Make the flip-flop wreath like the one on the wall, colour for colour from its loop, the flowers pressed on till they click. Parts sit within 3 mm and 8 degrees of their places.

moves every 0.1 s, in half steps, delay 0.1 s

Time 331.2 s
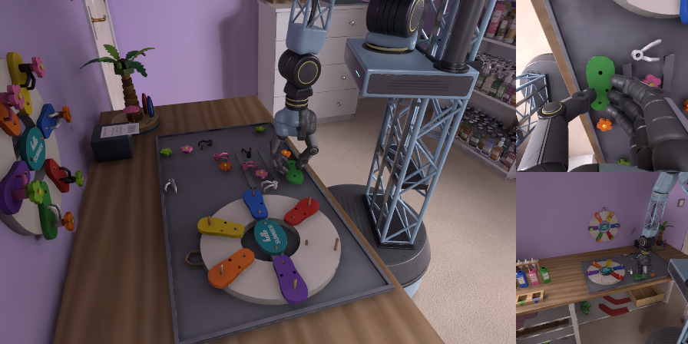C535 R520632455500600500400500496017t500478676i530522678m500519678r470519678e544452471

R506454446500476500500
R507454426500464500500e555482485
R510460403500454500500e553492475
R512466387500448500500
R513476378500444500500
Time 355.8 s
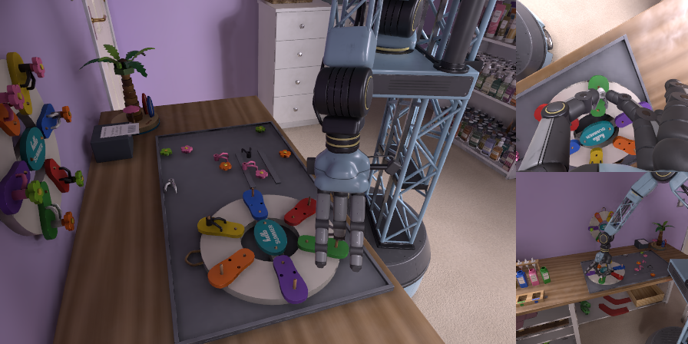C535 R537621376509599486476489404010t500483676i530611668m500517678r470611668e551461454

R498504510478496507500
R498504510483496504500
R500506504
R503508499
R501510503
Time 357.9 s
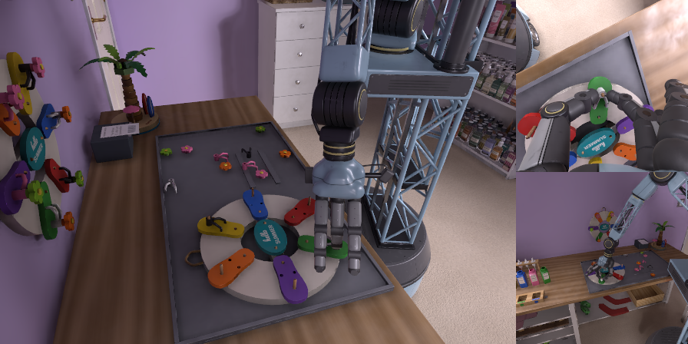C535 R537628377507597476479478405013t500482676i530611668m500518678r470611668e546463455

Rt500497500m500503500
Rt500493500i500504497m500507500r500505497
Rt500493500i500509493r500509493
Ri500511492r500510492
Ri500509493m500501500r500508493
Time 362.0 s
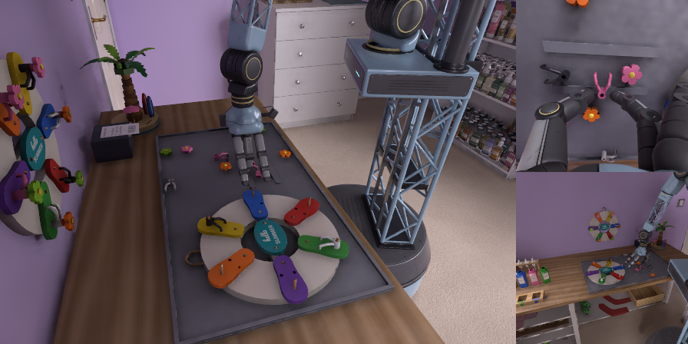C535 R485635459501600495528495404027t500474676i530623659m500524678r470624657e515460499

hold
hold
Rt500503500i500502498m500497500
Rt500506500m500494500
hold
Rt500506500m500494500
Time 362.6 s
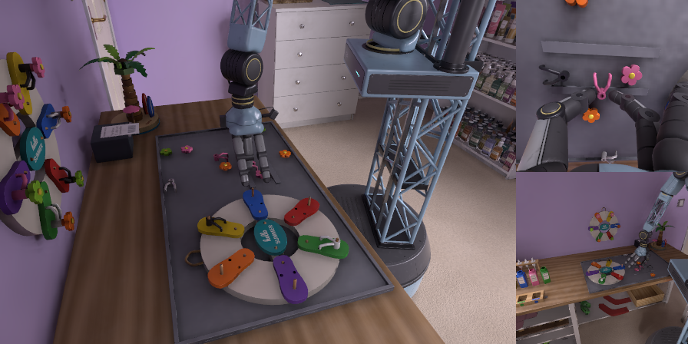C535 R486635459501600495528495404020t500477676i530622660m500521679r470624657e515460498

Rt500506500m500494500
Rt500506500m500494500
Rt500502499m500497499
Rt500503498i500501499m500494497r500497503
Ri500498501r500495504
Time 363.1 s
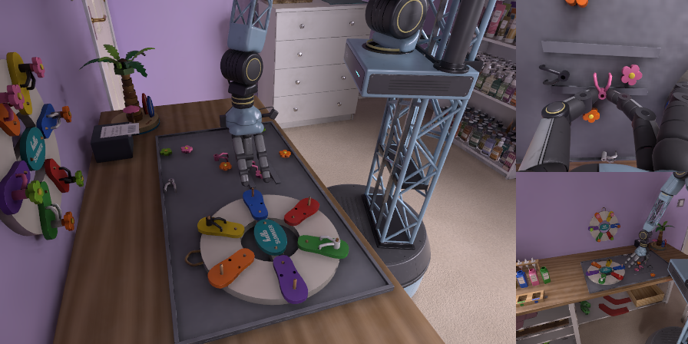C535 R486635459501600495528495404012t500482677i530622660m500517679r470624657e515460498

Ri500497502r500494505
Ri500498502m500495498r500493506
R500492500
R500484496i500502498r500493505
R499470485500498500500
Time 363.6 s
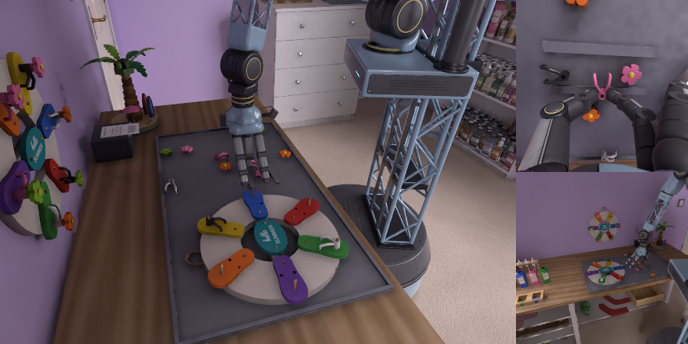C535 R485634459501600495528495404011t500482676i530616665m500516678r470616664e515460499

R498460471500494500500
R494456448500492500500
R494458427500490500500r500499501
R492462405500486500500
R491468391500484500500
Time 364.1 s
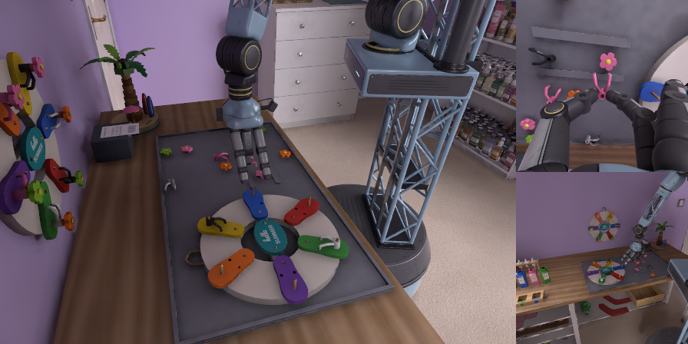C535 R484624446502600495535495406011t500482676i530611668m500516678r470611667e520456498

R491478385500482500500e501522447
R491486380500482500500
R491492380500482500500
R490498382500482500500
R490500382500482500500
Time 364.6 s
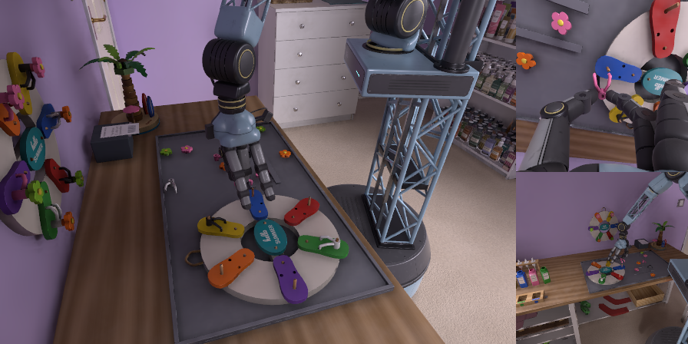C535 R482619415503600496550496413011t500482676i530611668m500516678r470611668e520462485

R491500380497482501500
R491500380497484501500
R492500383497484501500
R491500385499482502500
R491500389499482502500
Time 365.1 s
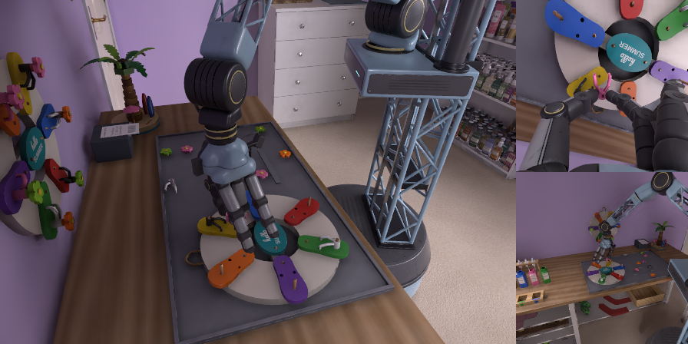C535 R479620383504600497563495423011t500482676i530611668m500516678r470611668e517477469

R493502403497486501500
R493504420497488501500
R493504440497492501500
R498504456497494501500
R499504476
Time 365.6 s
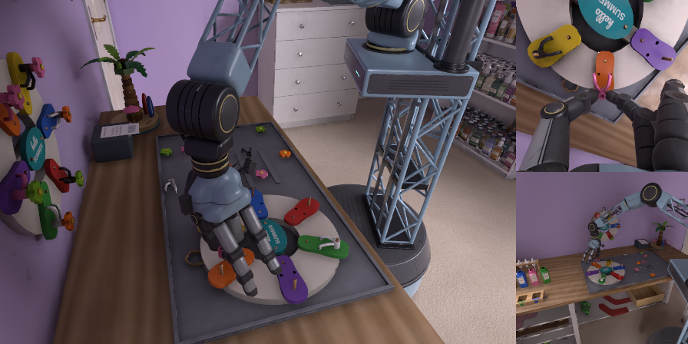C535 R478621360504600497572495430011t500482676i530611668m500516678r470611668e517493455

R499502491500498500500
hold
hold
hold
hold
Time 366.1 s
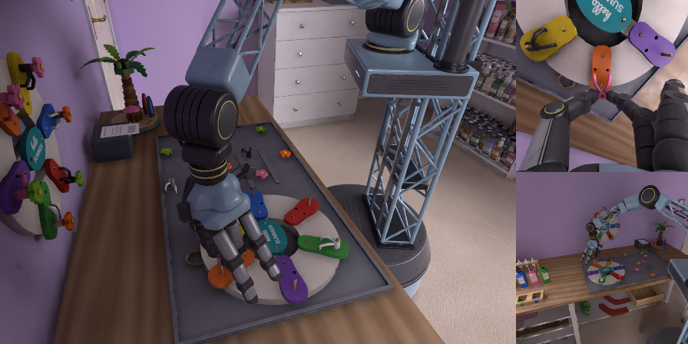C535 R478621358504600497573495432011t500482676i530611668m500516678r470611668e517496453

R500500500
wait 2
R499506502498506499500
R499510504498510499500
R499514504499508497500
R500514500
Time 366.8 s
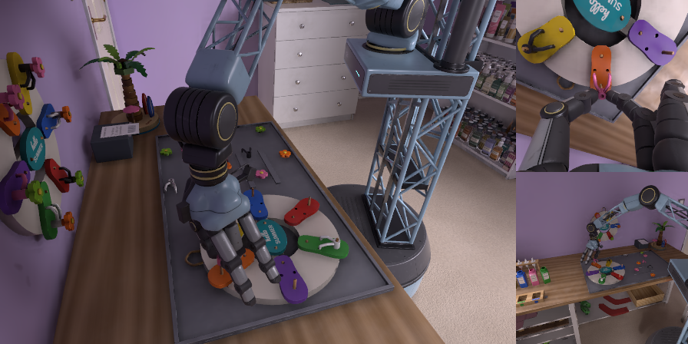C535 R477622358504600496570494429011t500482676i530611668m500516678r470611668e517497453

R500518500
R502518501
R502520501
R500520500
R500516500
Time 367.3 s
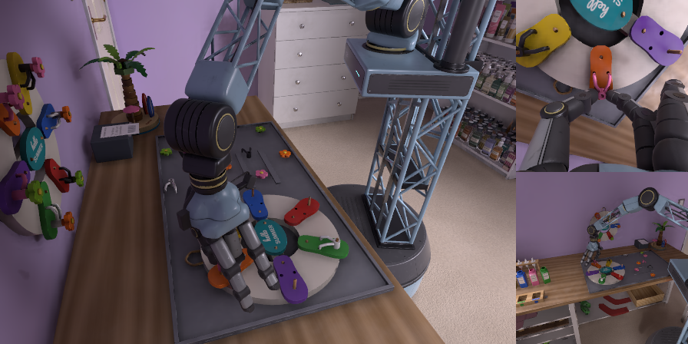C535 R477627358505600496569493428011t500482676i530611668m500516678r470611668e516499452

R499510502
R499504502
hold
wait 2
Rt500502499i500503498m500498499
R500498500t500499500i500501500m500499500
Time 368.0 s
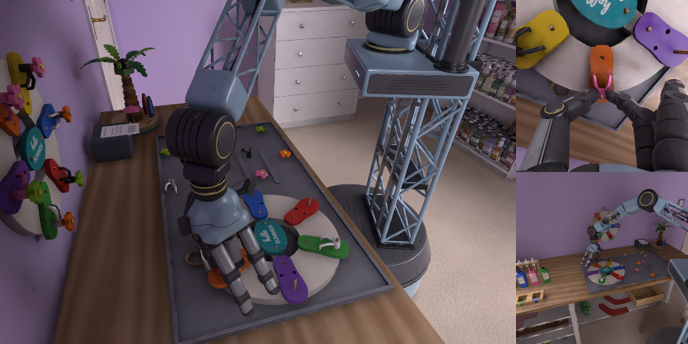C535 R477630358505600496569493428011t500482676i530611668m500516678r470611668e515501452

Rm500501500
Rt500499500
Rt500499500m500501500
Rt500498500m500501500
Rt500495500i500501500m500505500r500501499
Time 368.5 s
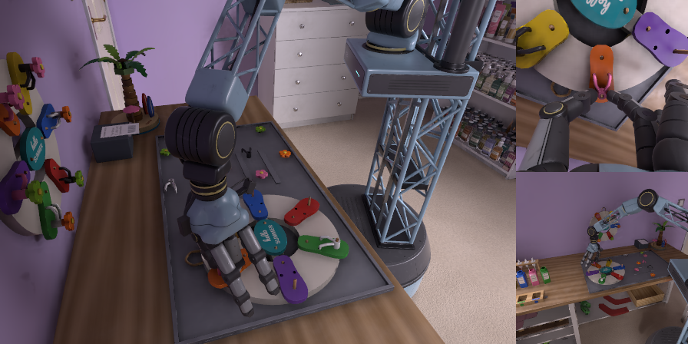C535 R477630358505600496569493428014t500480676i530612668m500518678r470611668e516501452

R502498501t500494500i500507495m500507500r500507495
Ri500509493r500510492
Ri500506495m500503500r500511492
R499498502i500506495r500508494
R499490502i500505496
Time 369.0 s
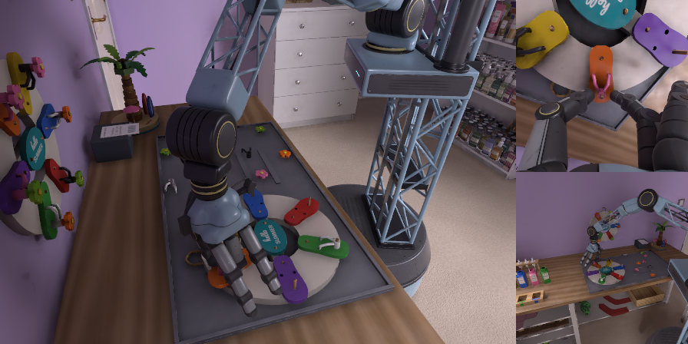C535 R477630358505600496569493428027t500474676i530619662m500524679r470620661e516501452

R499480502i500504496
R497466507500504500500i500502498r500501499
R491458518500514500500i500503497
R476466546500536500500
R462480575498558499500
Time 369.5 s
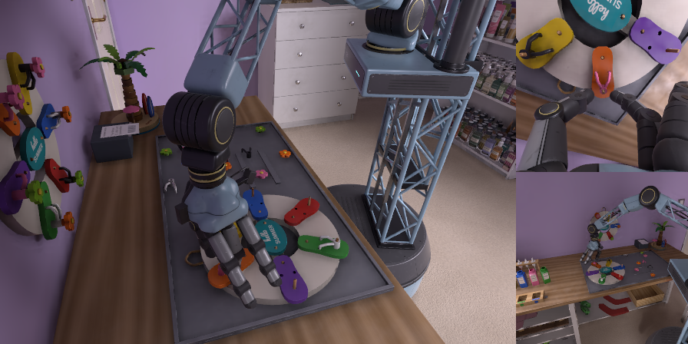C535 R476623360505600495566493425027t500474676i530621660m500524679r470624658e516496454

R449492598498574499500i500504496
R445496609498584499500
R443498613498588499500
R443498613498588499500i500503497
R443498613498588499500e513458527
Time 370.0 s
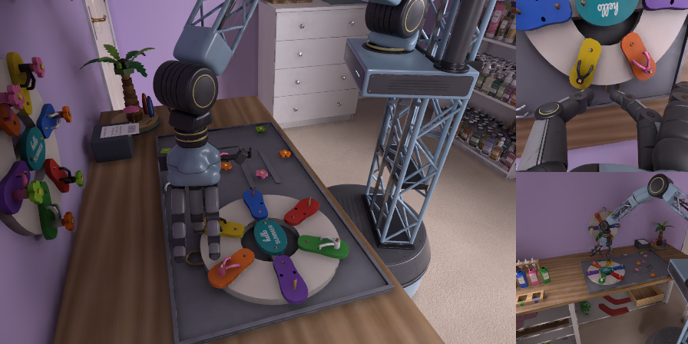C535 R463621385500600492503492400027t500474676i530622660m500524679r470624657e516481466

R443500613500586500500i500503497
R444500611499586502500
R443502613499588502500
R445504609499586502500i500503497
R447510602500580500500
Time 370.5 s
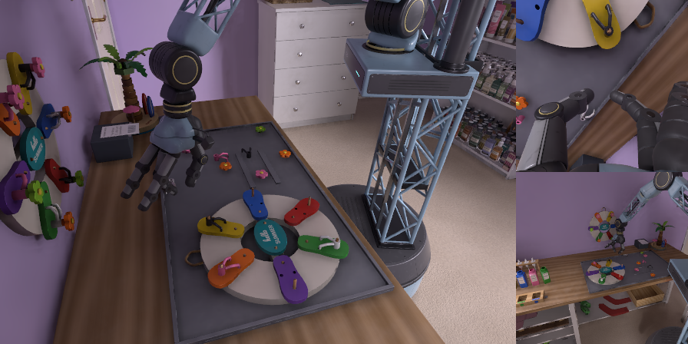C535 R448621416493599492428490431027t500474676i530621660m500524679r470624657e519472473

R453516589500570500500
R463520574502558501500i500503497
R473524552502540501500
R483526532501526503500i500503497
R491518518501512503500i500503497
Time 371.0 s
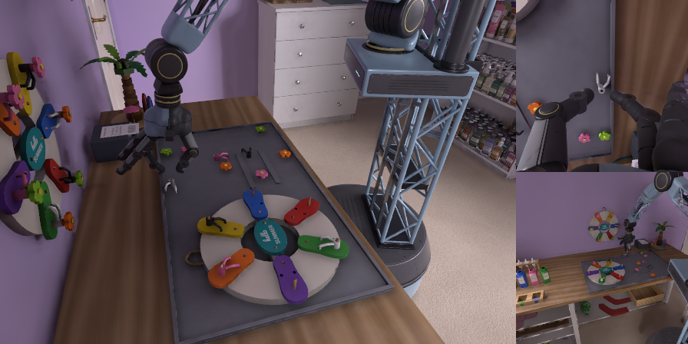C535 R436625438490599497402490484027t500474676i530619662m500524679r470624657e517473473

R499508504i500506494
R500502500500500500500
hold
hold
hold
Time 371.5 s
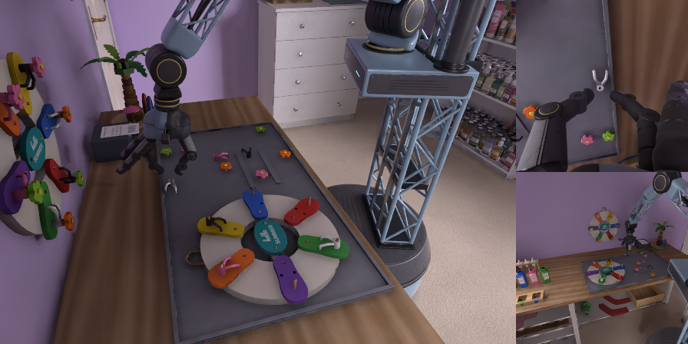C535 R435628440489599498401489489027t500474676i530619662m500524679r470624657e516475472

hold
R500514500502498501500
R500526500503498499500
R500534500
R499530502
